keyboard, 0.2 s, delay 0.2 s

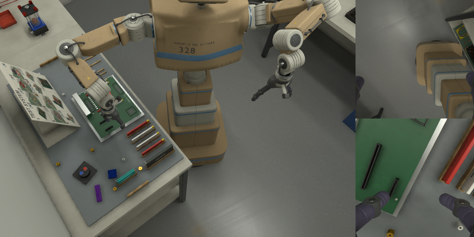R -315 1279 651, 0 100 1, 87 1 -49, 63, tips 0 -41 146, 0 39 146. L 385 1028 645, 0 100 0, -99 0 -11, 126, tips 0 75 146, 0 -74 147. Base. Camera 1388, 0 88 47, 100 0 0

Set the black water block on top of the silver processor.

B 3 -8 5.8
